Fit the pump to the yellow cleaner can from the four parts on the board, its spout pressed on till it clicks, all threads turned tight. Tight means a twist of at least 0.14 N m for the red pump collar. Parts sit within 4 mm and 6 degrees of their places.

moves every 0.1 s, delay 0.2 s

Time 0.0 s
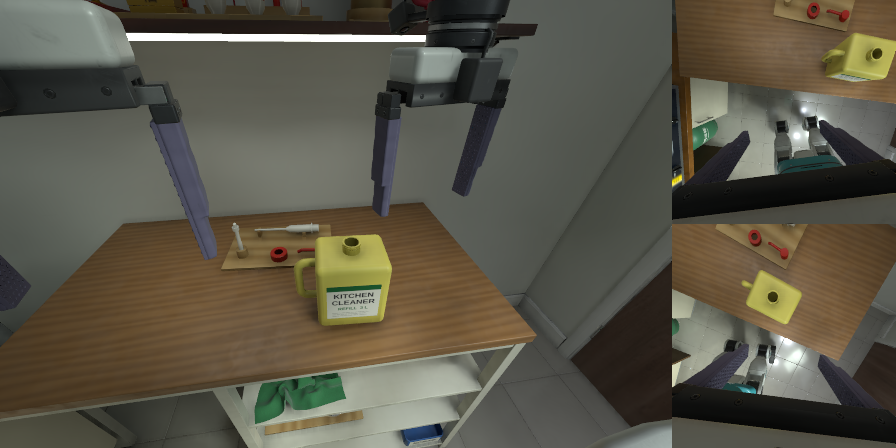C535 R529543326500600500592500539128e594488290 L453538289500600500592500539128e403484234 E477535

hold
B499500495
B495500484
B490500468
R502500499 B486501454
L502499500 B483501443
B481501436
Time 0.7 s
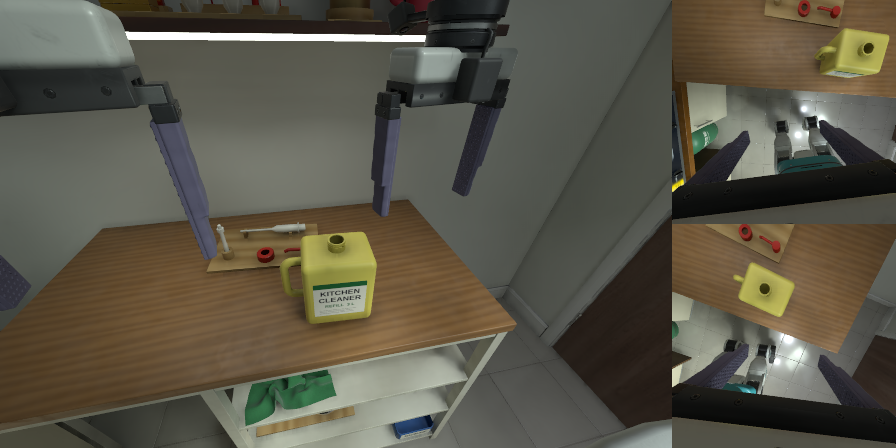C535 R529543326500600500592500539128e592488292 L453538289500600500592500539128e402484233 E477535

R501499500 B480501432
R501499499 B480501432
B481501437
B484501446
B487501458
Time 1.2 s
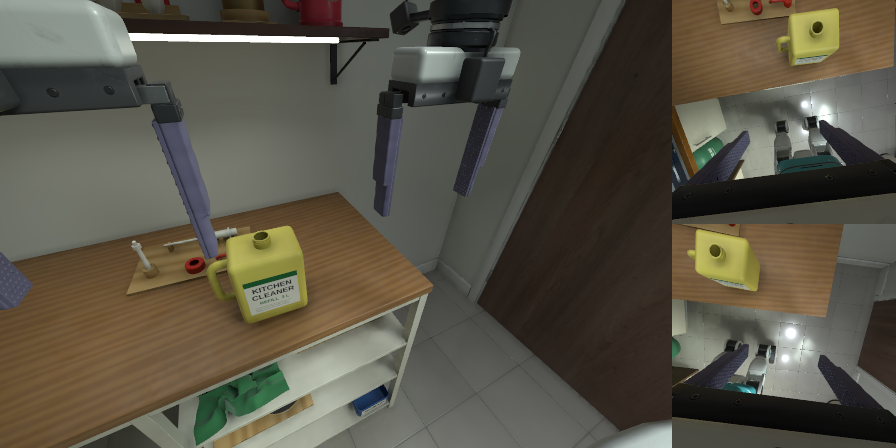C535 R530543326500600500592500539128e592488293 L453538289500600500592500539128e402484233 E477535

B492501471
R498500501 L499501500 B497500486
L498501500 B502500492
B508500484
L500500500 B515499469
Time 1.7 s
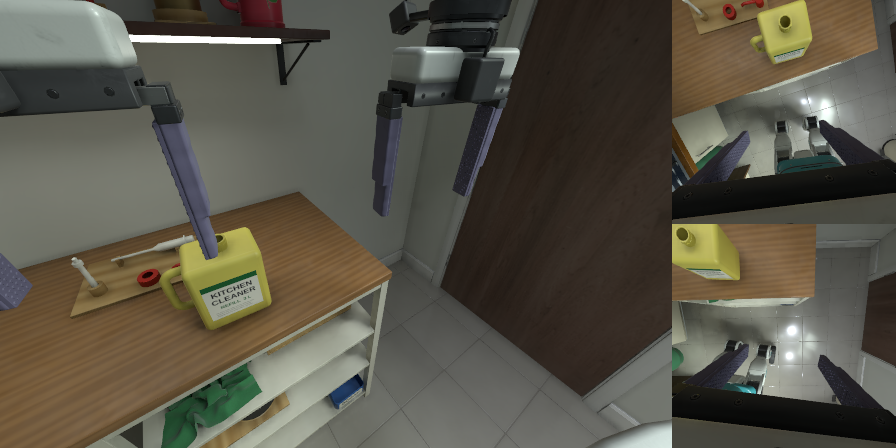C535 R529542326500600500592500539128e594488290 L453538289500600500592500539128e403484234 E477535

R501501501 L502500501 B521499455
B525499444
R501501500 B528498436
B531498431
L501500501 B532498429
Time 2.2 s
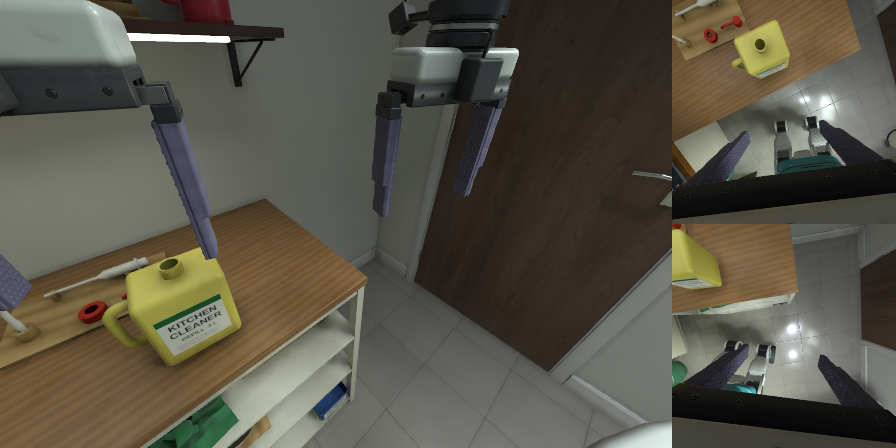C535 R530543326500600500592500539128e593488290 L453538289500600500592500539128e403484230 E477535

B532498430
B530498434
B526498440
B522499450
B517499462
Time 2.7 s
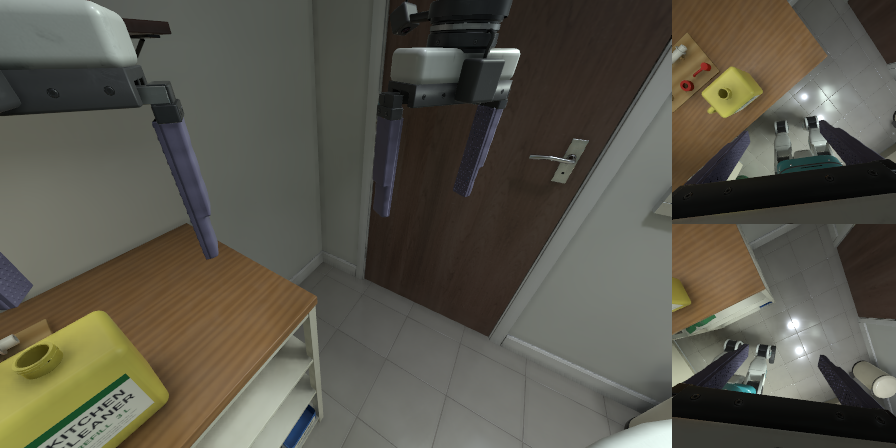C535 R530543326500600500592500539128e593488290 L453538289500600500592500539128e403484230 E477535

R499499500 L499500499 B511500476
B504500490
R499499499
hold
hold
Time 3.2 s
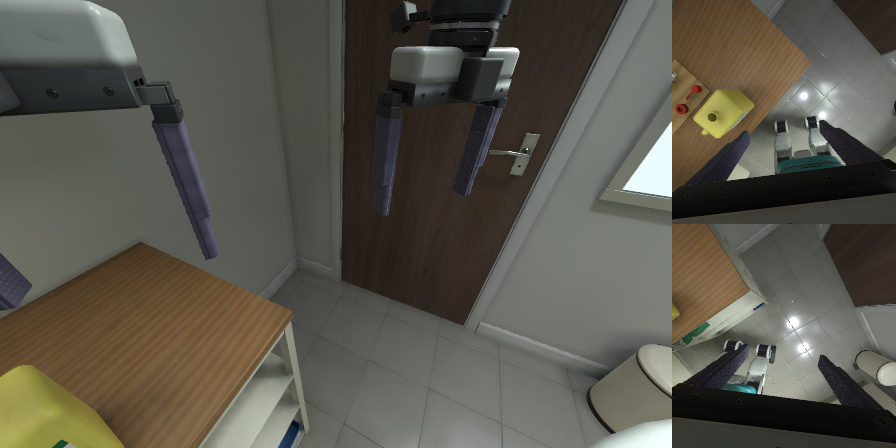C535 R530543326500600500592500539128e594488290 L453538289500600500592500539128e403484234 E477535

hold
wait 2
E506499
E524497
E553492
E586488
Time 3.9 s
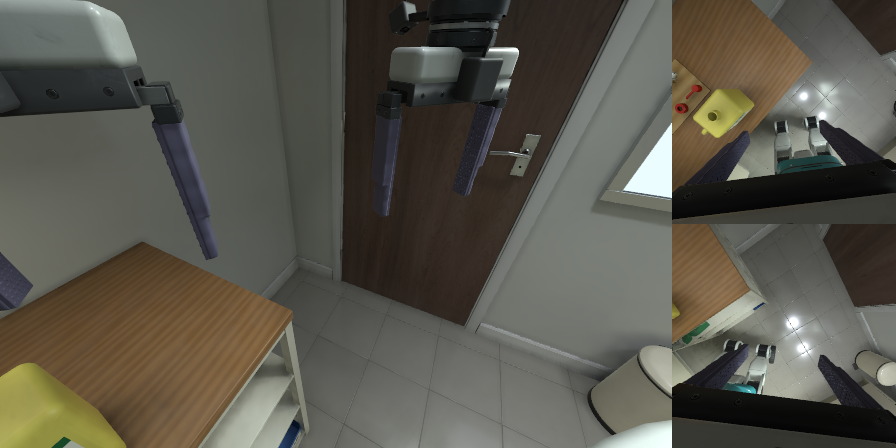C535 R530543326500600500592500538128e594488289 L453538289500600500592500538128e403484235 E477535

E615484
E635481
E645479
E644479
E632481
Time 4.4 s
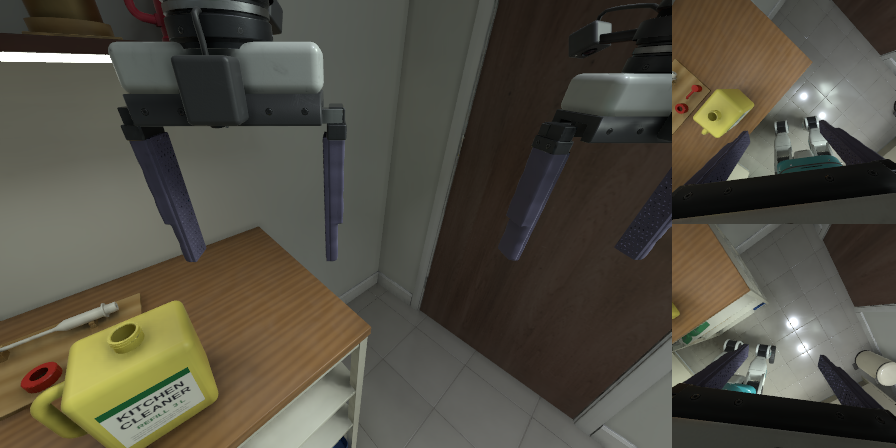C531 R571544300500600500600500492128e612489238 L486540302500600500600500492128e416485277 E504531

E609485
E577489
E543494
hold
hold
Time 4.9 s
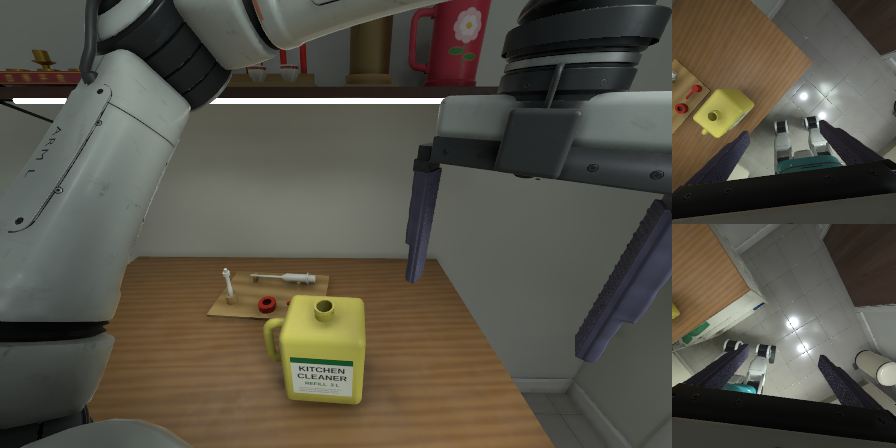C525 R601546237500600500572500431128e593492164 L536542292500600500572500431128e466488316 E543525

hold
hold
hold
hold
L498503507500497500460
L495506516500492499460
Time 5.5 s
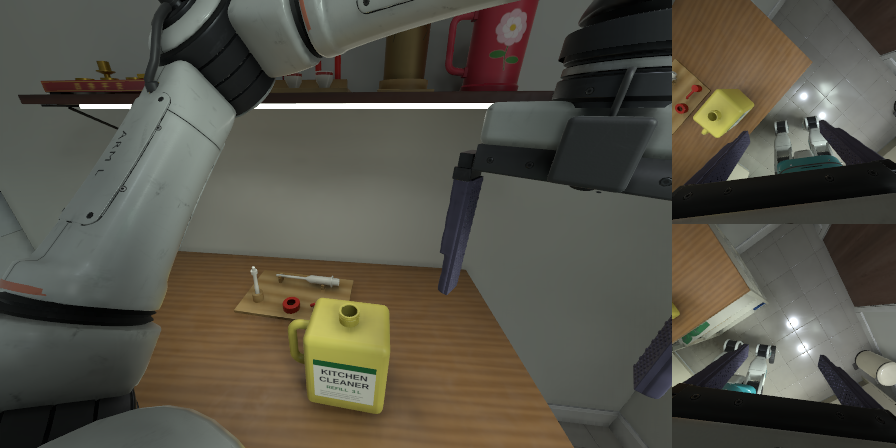C525 R601547230500600500568500426128e589492157 L540542290500600500568500426128e472488318 E547525

L491510526500488498460
L488512534501484498500
L487514538501482498460e475508512
L487514538501482498460e475508511
L487514538501482498462e476510511
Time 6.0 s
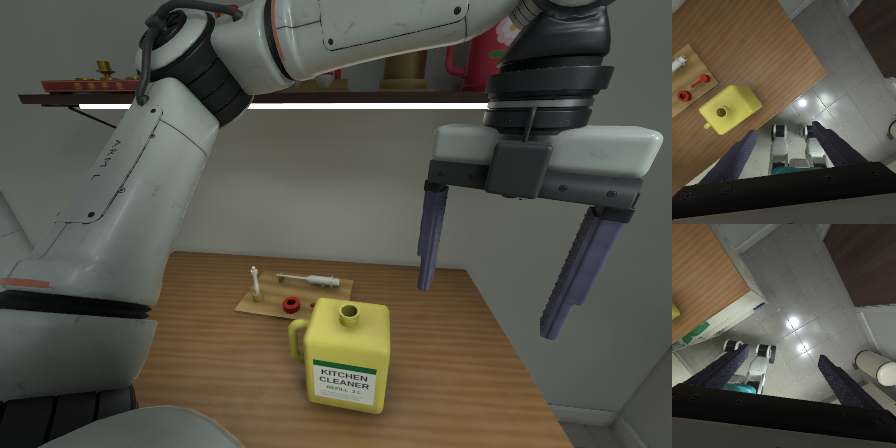C525 R601547230500600500568500426128e589492157 L536547303503600501582498443092e465491323 E547525

L487515538501482498500e477511510
L487515538501482498500
L487515538501482498500
L487515538501482498500
L487516538502482498500
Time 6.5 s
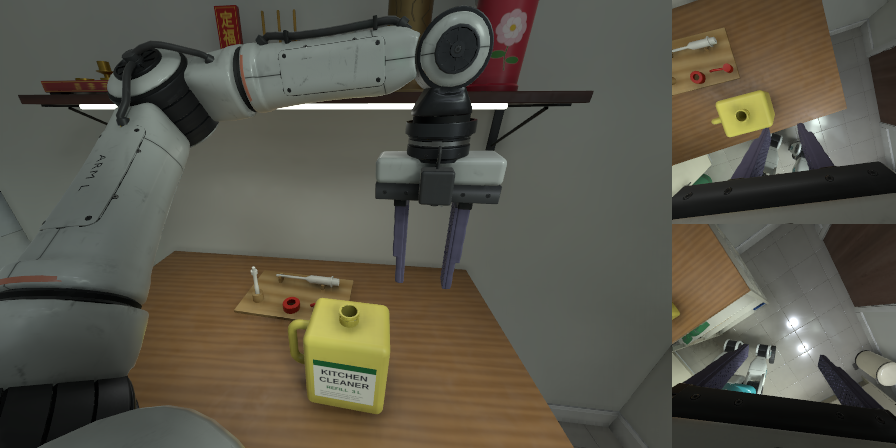C525 R601547230500600500568500426128e589492157 L529555324506600503596495474050e451497329 E547525

L487516538502482497500e483511504
L487516537501482497500e484510503
L487516537501482498500e487512505
L487517538501482498500e489519509
L488518538501482498500e490519508
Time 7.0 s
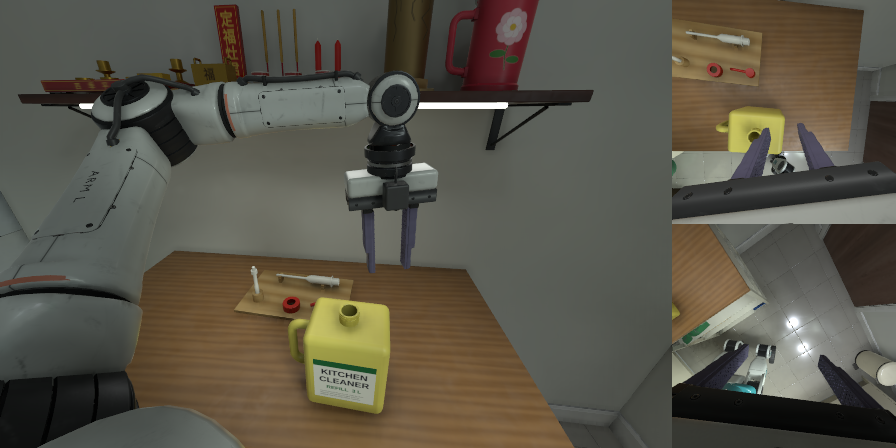C525 R601546230500600500568500426128e589492157 L522564345509599508599490509050e442504333 E547525

L487518537502482498500
L487518536502482498500e492516505
L487518536501482497500e493518506
L488520537501482497500e495515505
L488520536502482498500
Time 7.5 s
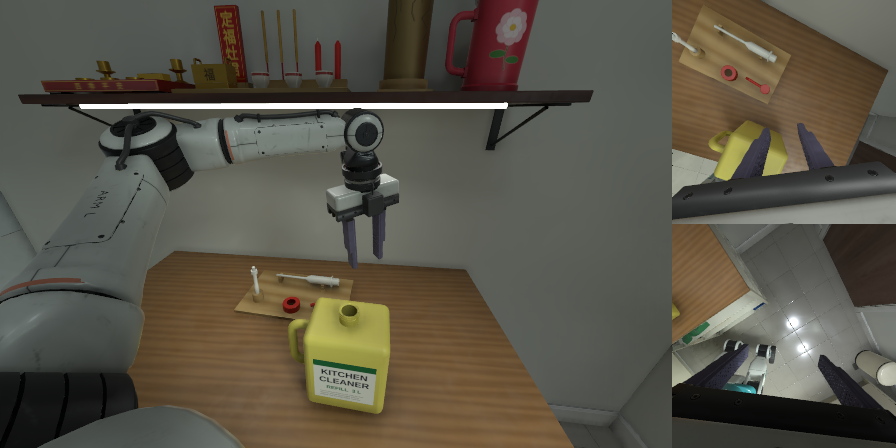C525 R601546230500600500568500426128e589492157 L515574366510599512589486543050e436513337 E547525

L487521535501481498500
L488522535501481497500e498517505
L488524535502482498500
L488525533502482498500
L489525532501482497500
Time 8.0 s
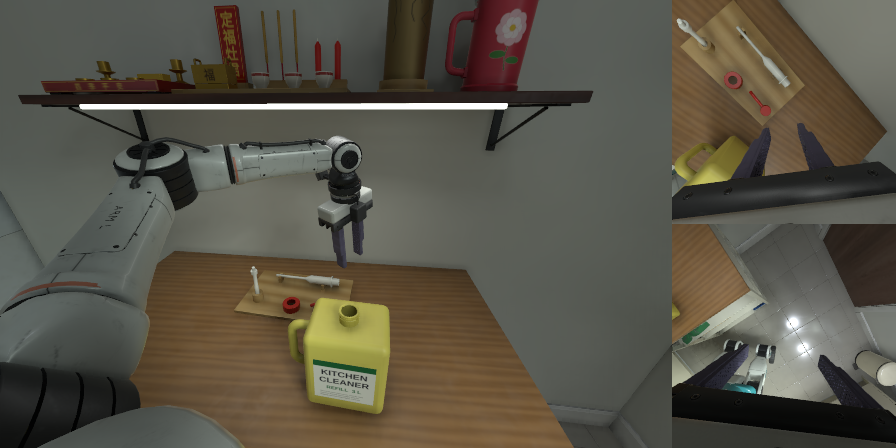C525 R601547230500600500568500426128e589492157 L508586386509598517568481571050e435522339 E547525

L489527530501482497500
L490530527502483498500
L491530524502483498500
L493529519501485498500
L496526513501488498500
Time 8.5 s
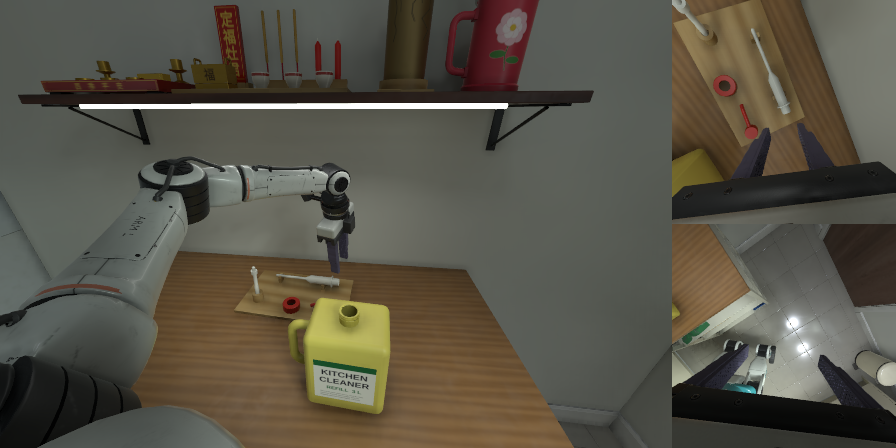C525 R601547230500600500568500426128e589492157 L502602403506598521539478590050e438528342 E547525

L498520508501490499500
L498514505501493499500
L499509502501496499500
L499504501
hold
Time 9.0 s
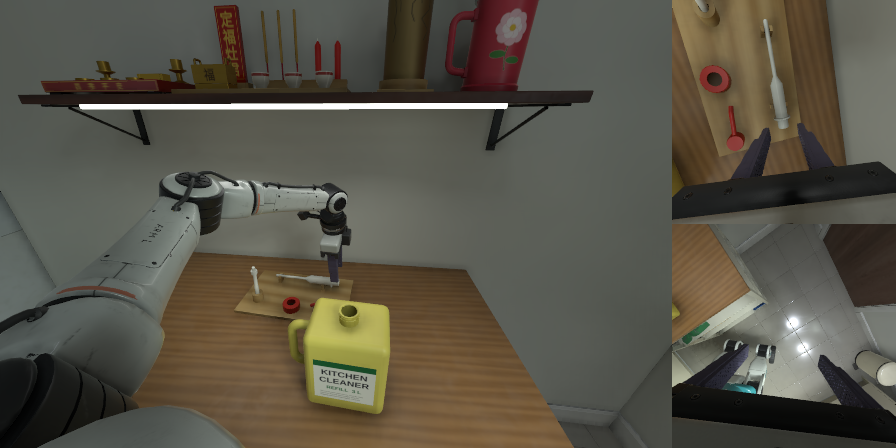C525 R601547230500600500568500426128e589492157 L500614408505597523520476595050e442533343 E547525

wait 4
L500504500
L501508501
L501513502
L501516503
L501518504
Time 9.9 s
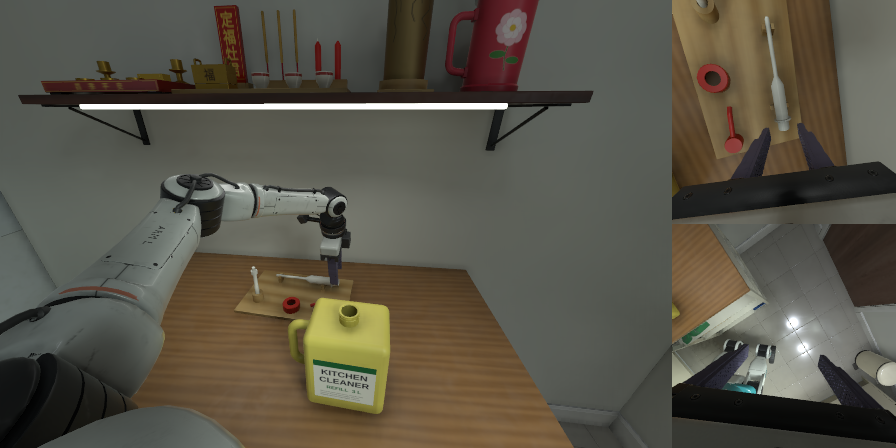C525 R601547230500600500568500426128e589492157 L500616409505597524519476595050e442534344 E547525

L502516504
L501512503
L500508501
L500503501
hold
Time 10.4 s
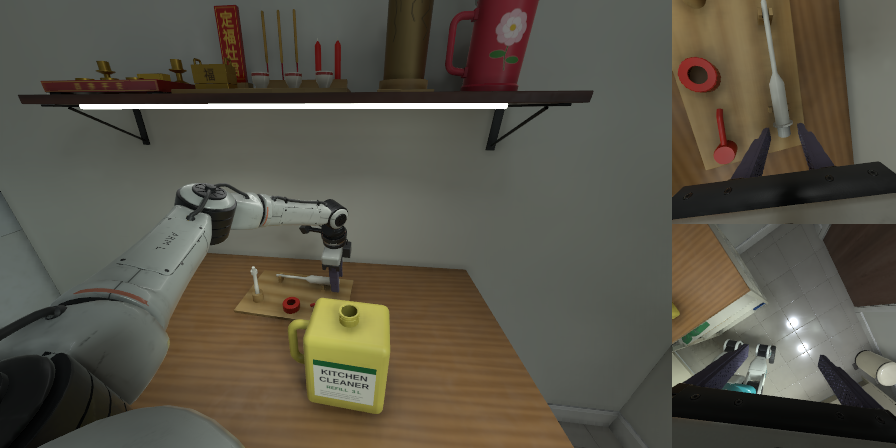C525 R601547230500600500568500426128e589492157 L501625410505597524519476595050e446538344 E547525

L500500500
L500500500500500500460
L500500500500500500460
L500500500500500500460
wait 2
L500500500500500500467
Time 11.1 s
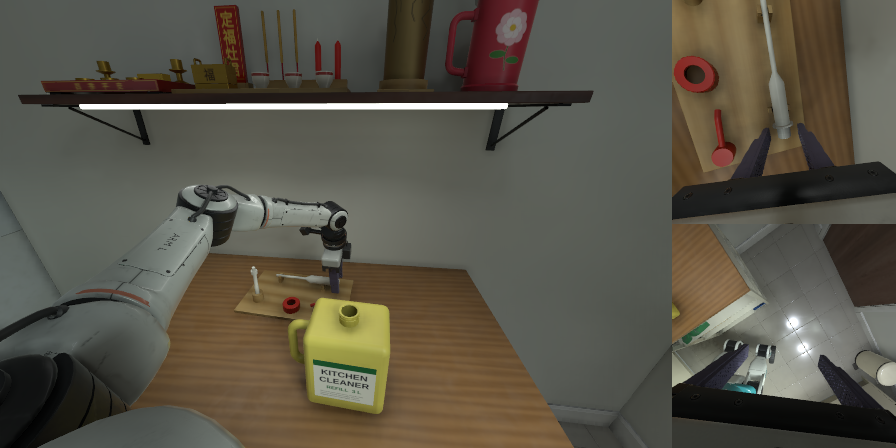C525 R601547230500600500568500426128e589492157 L501625411505597524519476595050e446538344 E547525

hold
hold
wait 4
L500495500
L500488500
L500478499499500499500
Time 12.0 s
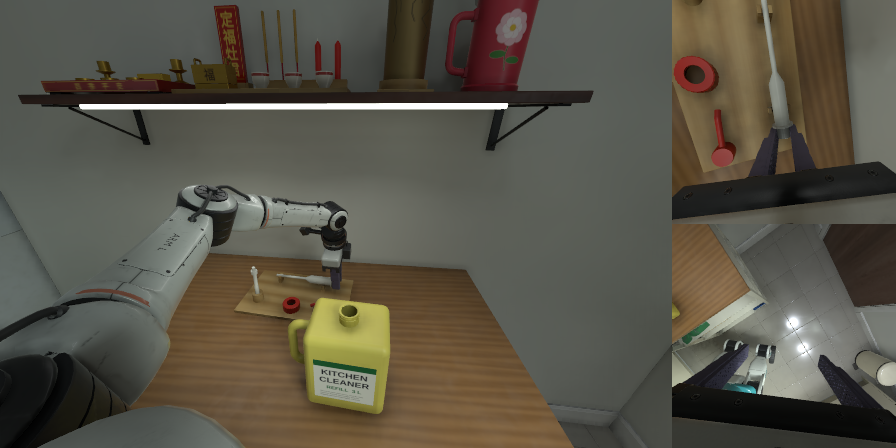C525 R601547230500600500568500426128e589492157 L501625411505597524519476595021e446538344 E547525

L501469499498500496500
L502462497497500491500
L504457495496501487500
L505453493496501484500e474492493
L505452490495501483500e474493492
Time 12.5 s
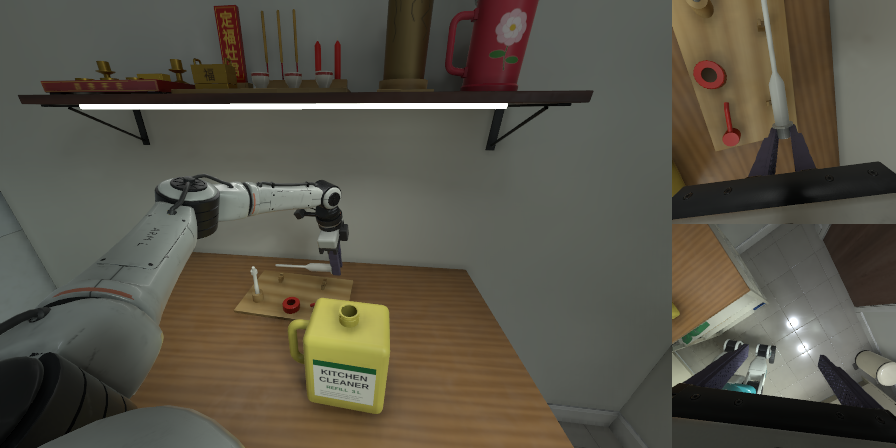C525 R601547230500600500568500426128e589492157 L501609410515597521517477596021e440535343 E547525

L505453486495502483500e475497492
L505454483495502482500e474501491
L505455480495502482500e474504490
L504455478494502482500e477503490
L504456475494502482500
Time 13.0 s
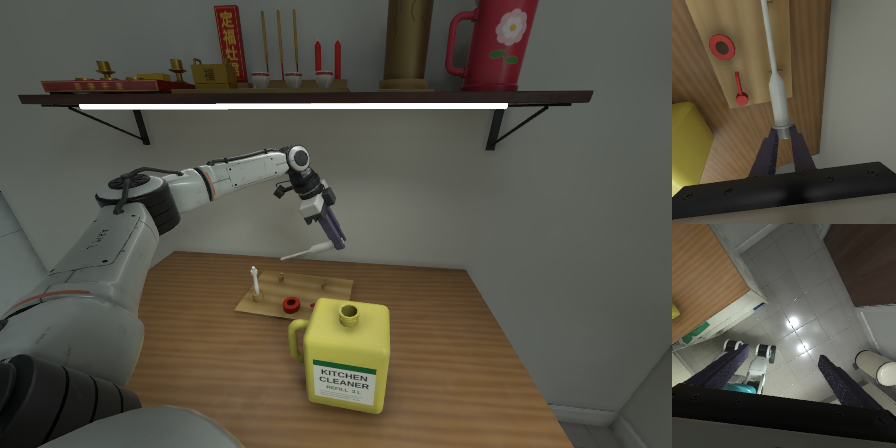C525 R601547230500600500568500426128e589492157 L504583402546588512512480597021e425533339 E547525

L505458472495501482500
L504460469495501483500
L503461466495502483500
L503464464494502482500
L503466462494502482500
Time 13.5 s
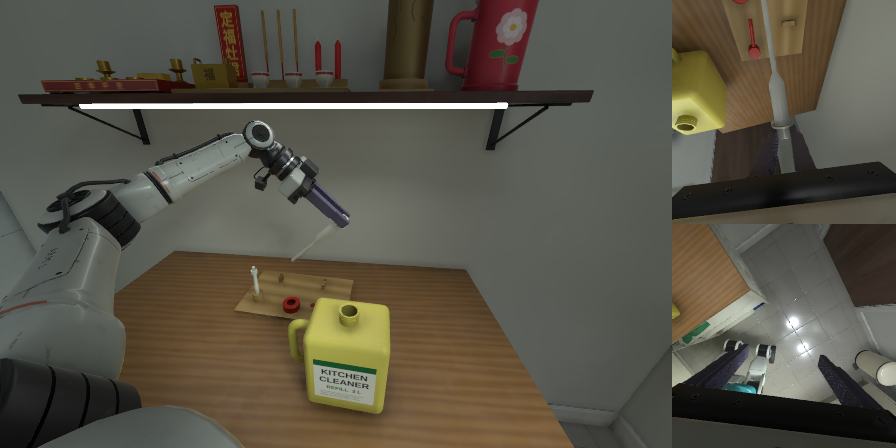C525 R601546230500600500568500426128e589492157 L506559387573568503509486599021e412537332 E547525

L503467460495502482500
L503469459495502482500
L502472457495502482500
L501475457495502482500e482525477
L501477457495502482500
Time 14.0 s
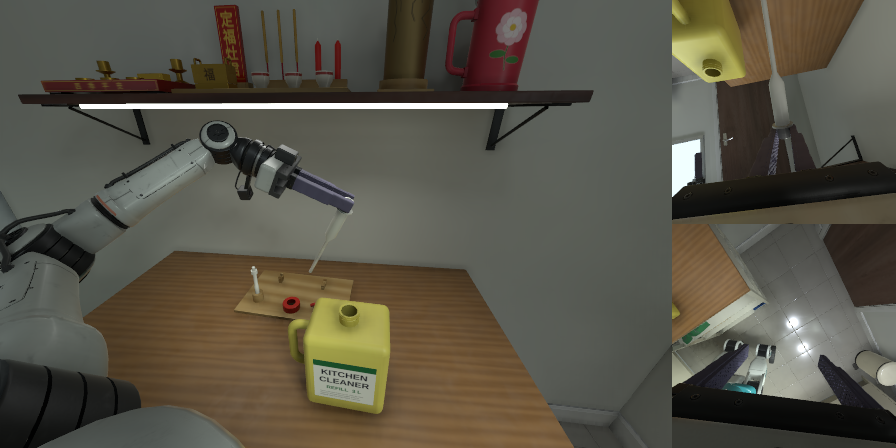C525 R601546230500600500568500426128e589492157 L507540365592540495508493599021e399546322 E547525

L501480457495503483500
L500485462495502485500
L500488468496502487500
L500491476498502491500
L500494483499501494500
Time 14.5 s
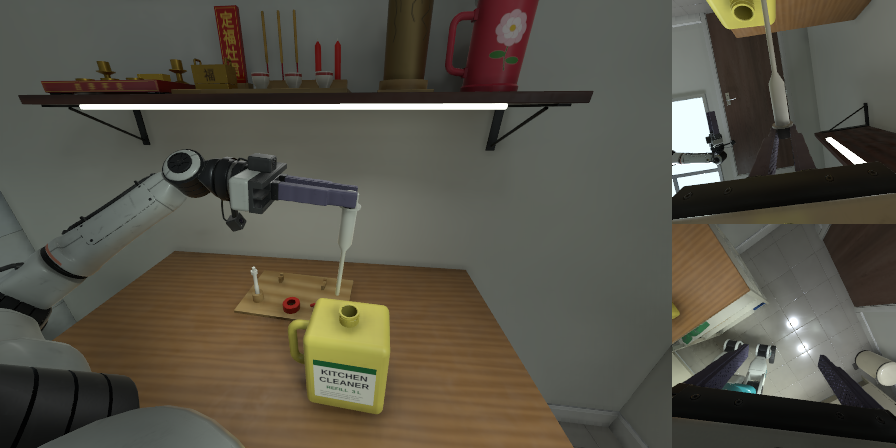C525 R601547230500600500568500426128e589492157 L507530342599509491509499600021e390560309 E547525

L500497490499501496500
L500499496
hold
hold
hold
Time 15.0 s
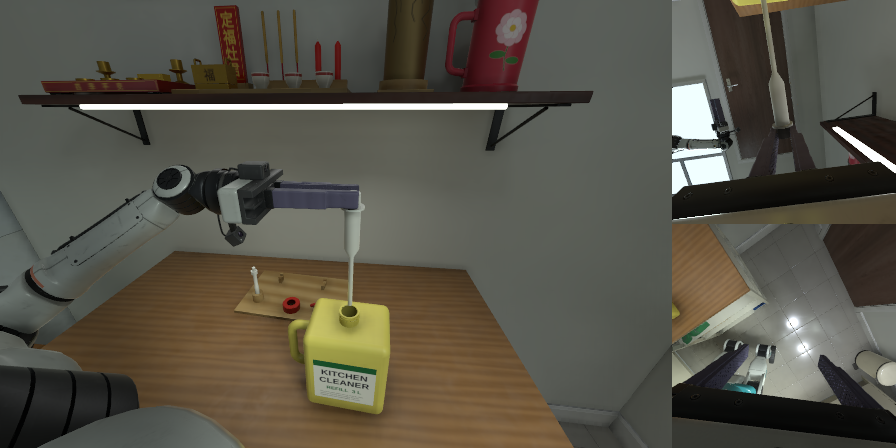C525 R601547230500600500568500426128e589492157 L507527336599500489511500599021e388565304 E547525

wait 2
L500503500
L500507500
L500513500
L499520500500499500500
L499528500e498514487
L500535499
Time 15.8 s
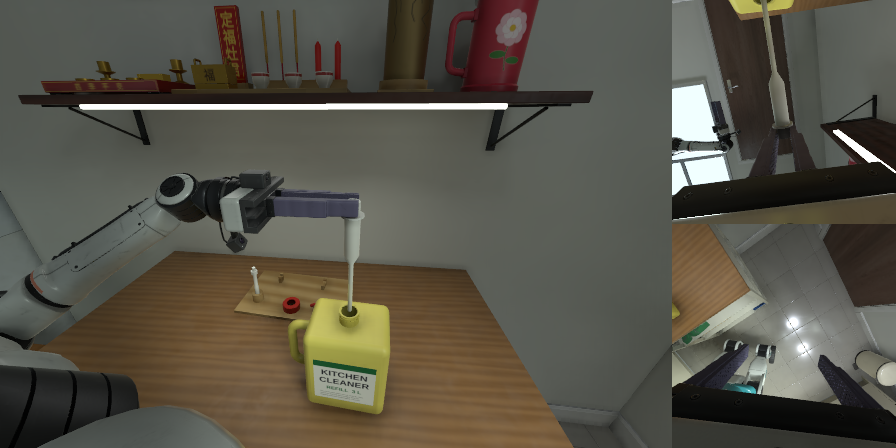C525 R601547230500600500568500426128e589492157 L507532336599500489511500599021e388566302 E547525

L500538499
L500540500
L500539500e501513488
L500536500
L500534500
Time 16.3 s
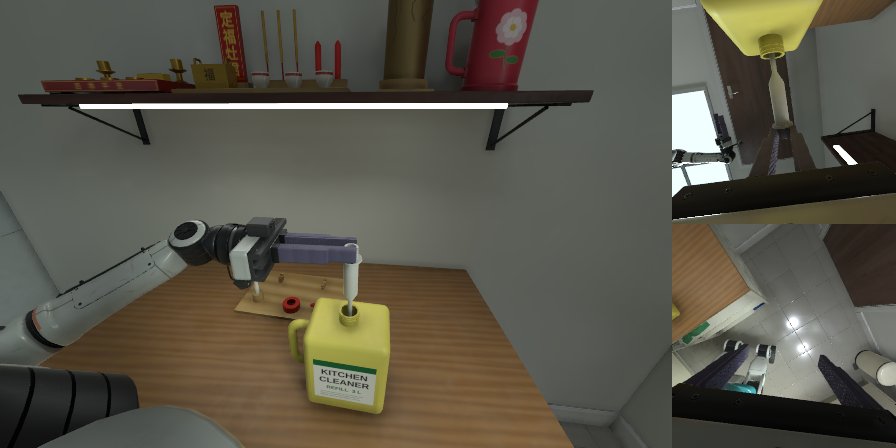C525 R601546230500600500568500426128e589492157 L507552335599499490510500599021e387573295 E547525

L500533500
L500531500
L500529500e504511493
L499523500
L499517500
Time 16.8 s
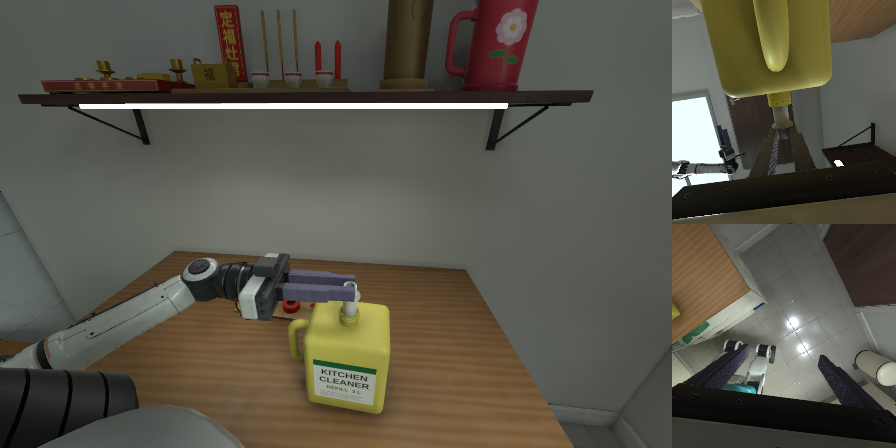C525 R601546230500600500568500426128e589492157 L507570335599500490510500599021e388579289 E547525

L500511500
L501505501
L500502500
L500501500
hold
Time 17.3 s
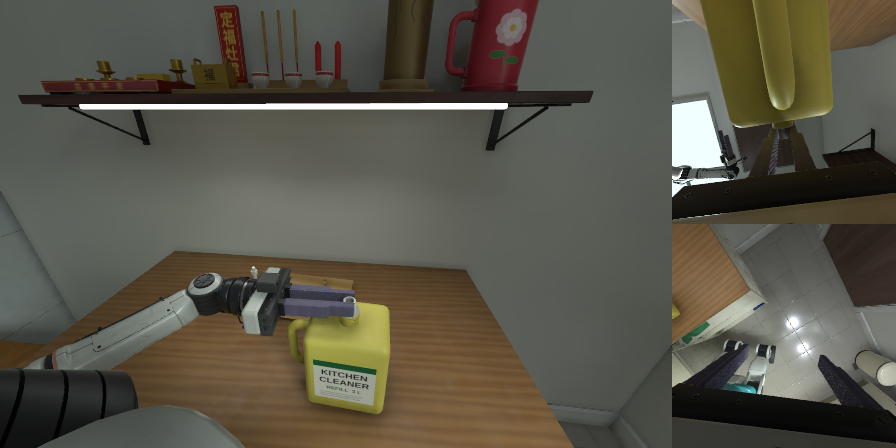C525 R601547230500600500568500426128e589492157 L507577336599500490510500599021e389582288 E547525

hold
L500501500500500500537
hold
hold
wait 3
L496499500
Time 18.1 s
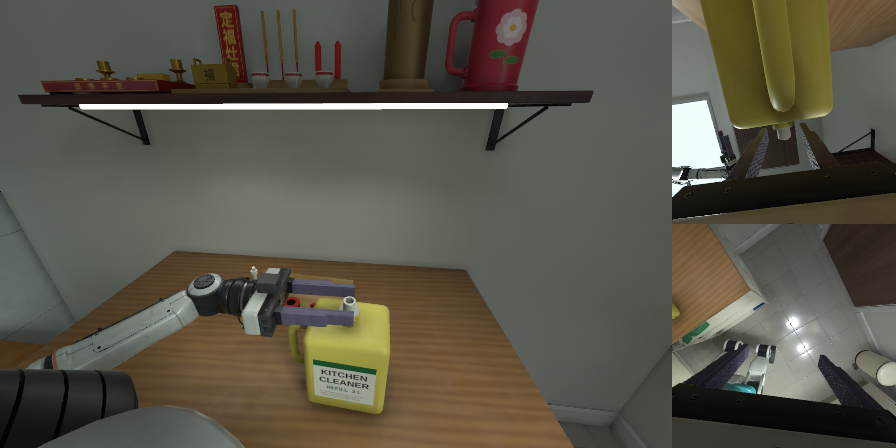C525 R601547230500600500568500426128e589492157 L507577335599500490510500599058e389582287 E547525

L489497501
L482496504500501501500
L476496508501502504500
L476498514503502509512
L479500519505503513500
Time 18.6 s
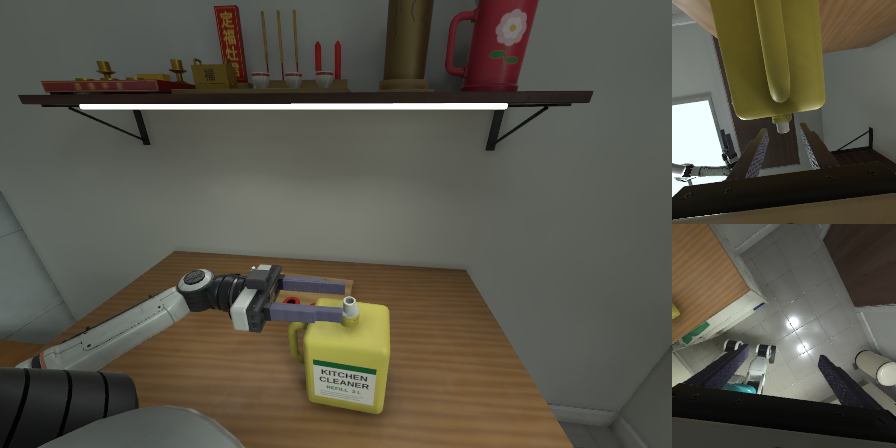C525 R601547230500600500568500426128e589492157 L501576337599502489511500599058e388581286 E547525

L481501523506505515500e498477527
L482503525506505517500e501477529
L483505525506505517500
L483507525506505517500
L484508526507505517500
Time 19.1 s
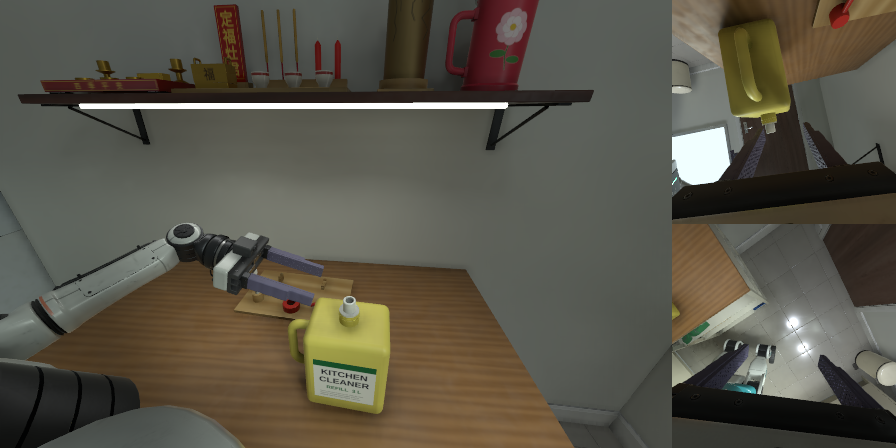C525 R601546230500600500568500426128e589492157 L489576349594529483519494598070e386569296 E547525

L485509527507504516500
L485512527506504516500
L485514527506504517500
L486516527507505517500
L487518526507505517500
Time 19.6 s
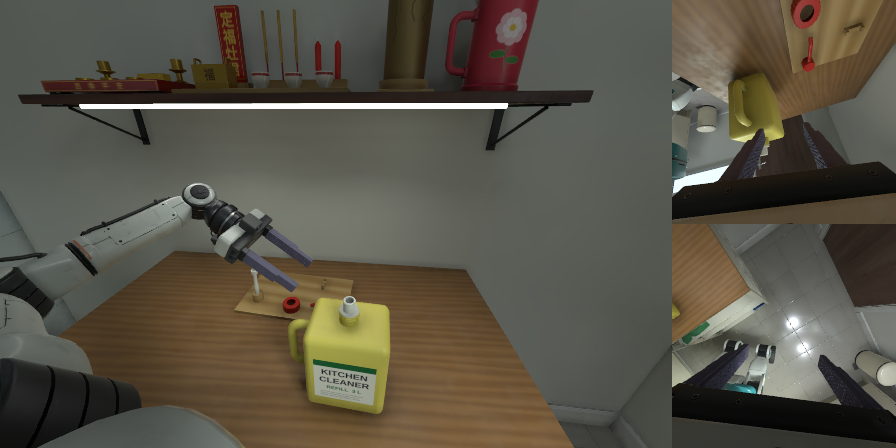C525 R601546230500600500568500426128e589492157 L481582363578559480531490595070e390556311 E547525

L488520525507504517500
L489522524507504517500
L490524522507504517500
L491526520507504517500
L492528518507505517500
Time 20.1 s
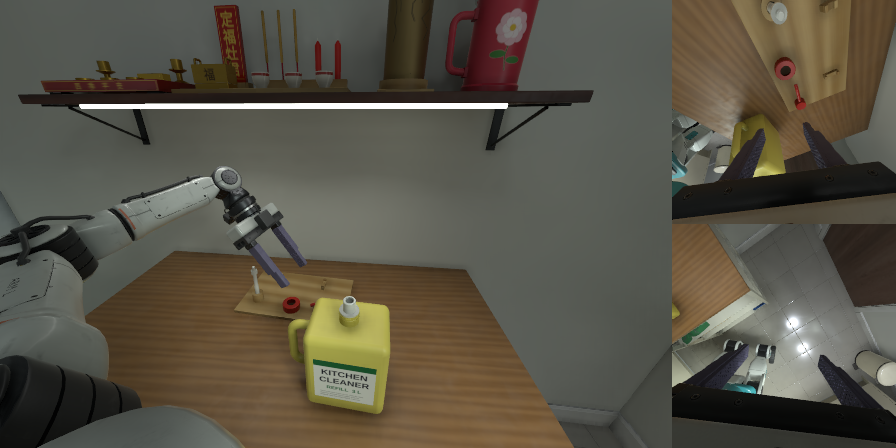C525 R601546230500600500568500426128e589492157 L474593377554583483543490590070e399546323 E547525

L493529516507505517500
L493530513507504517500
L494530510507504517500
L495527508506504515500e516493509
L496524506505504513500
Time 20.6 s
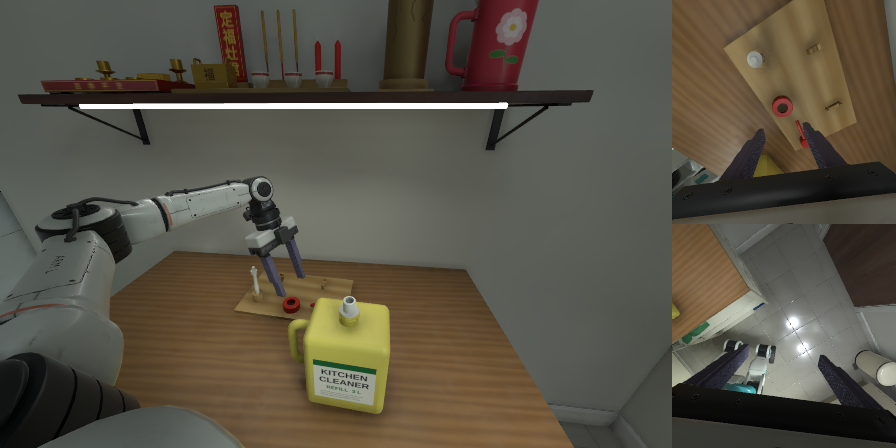C525 R601546230500600500568500426128e589492157 L470609386523597492553495584070e409542331 E547525

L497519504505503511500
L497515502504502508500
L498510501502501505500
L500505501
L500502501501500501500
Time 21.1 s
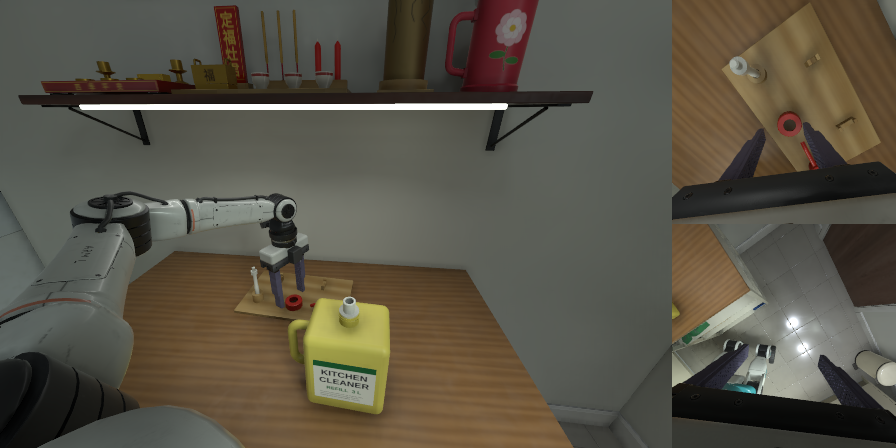C525 R601547230500600500568500426128e589492157 L468620389502600499559500581070e416540335 E547525

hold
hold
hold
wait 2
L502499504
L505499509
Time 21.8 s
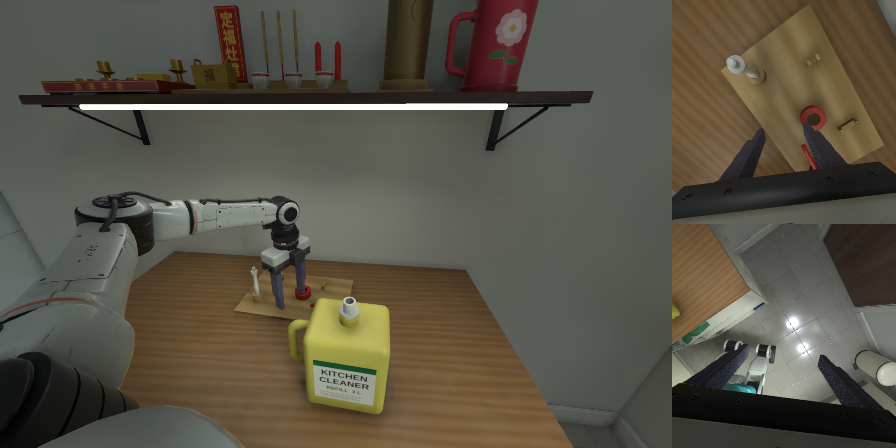C525 R601547230500600500568500426128e589492157 L468621389500600500559500581070e417540336 E547525

L508500515
L510500520
L510500521
L509500519500500500500
L506500514
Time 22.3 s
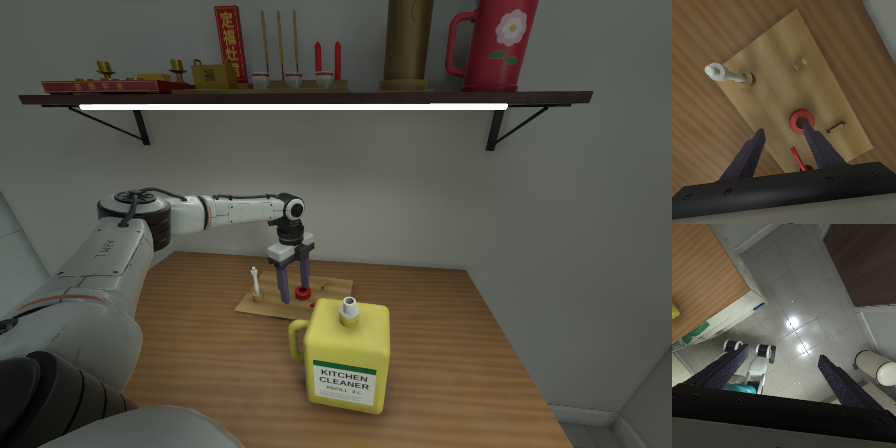C525 R601547230500600500568500426128e589492157 L471621395500600500559500581070e424539339 E547525

L504499509
L502499505
L502500503
hold
hold
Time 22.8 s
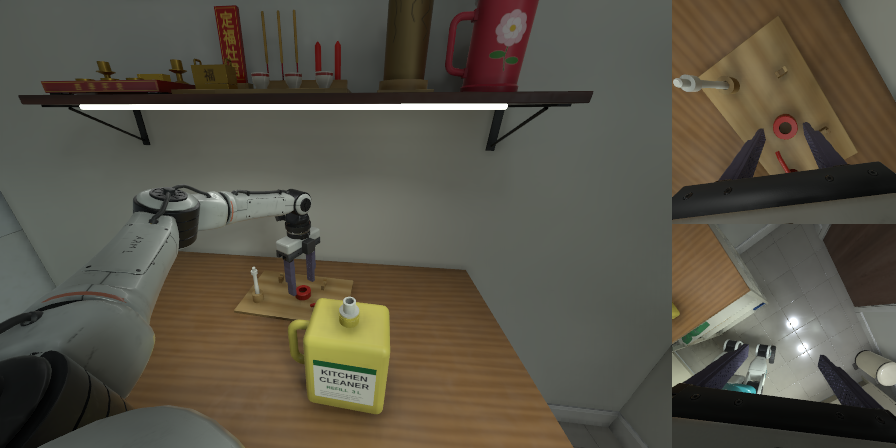C525 R601547230500600500568500426128e589492157 L474621402500600500559500581070e432539342 E547525

hold
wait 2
L500504500
L500508500
L500512500e504499501
L499514500e503501501
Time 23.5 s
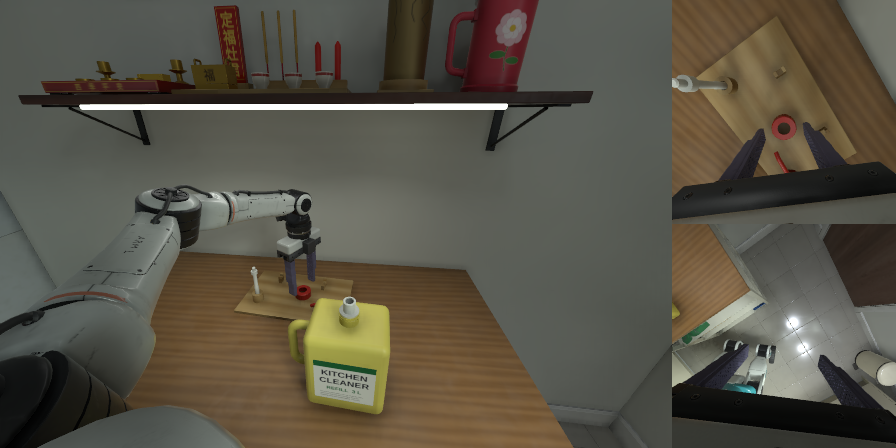C525 R601547230500600500568500426128e589492157 L474621402500600500559500581070e432539342 E547525

L500512500
L500509500
L500504501
hold
hold
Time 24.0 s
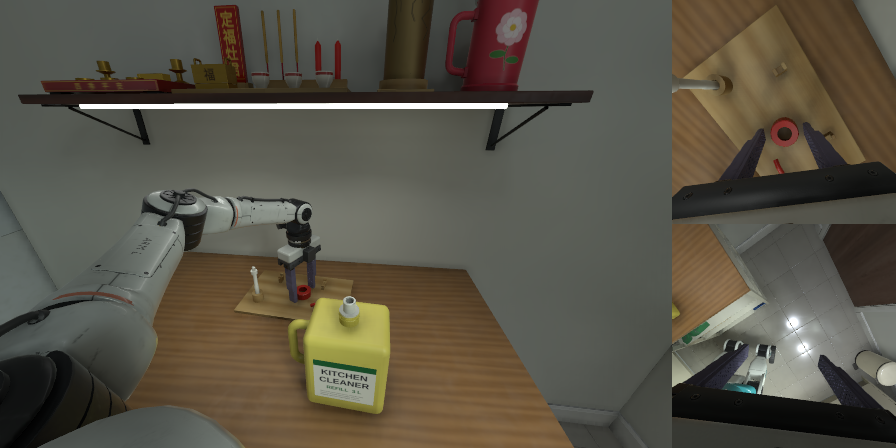C525 R601546230500600500568500426128e589492157 L474628402500600500559500581070e434540342 E547525

L500500499500500500460
L500500499500500500460
L500500500500500500460
hold
hold
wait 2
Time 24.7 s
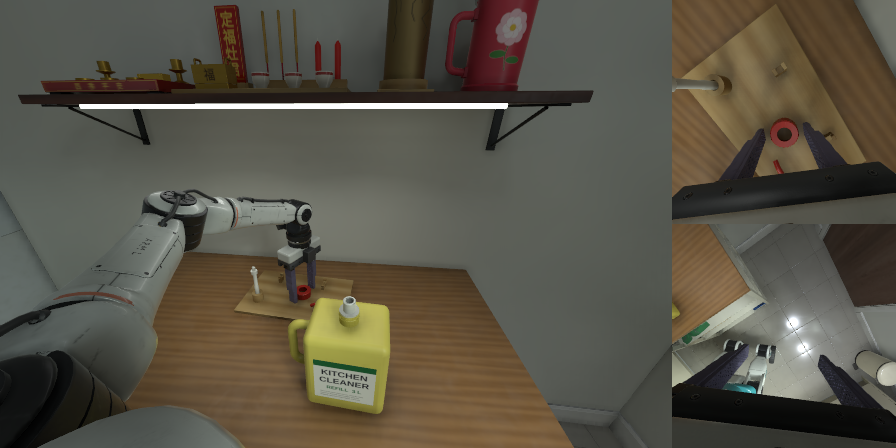C525 R601547230500600500568500426128e589492157 L474628402500600500559500581070e434540342 E547525

L500500500500500500460
L500500500500500500490
L500500500500500500490
L500500500500500500490
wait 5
L500494500
L500487500
L501475499
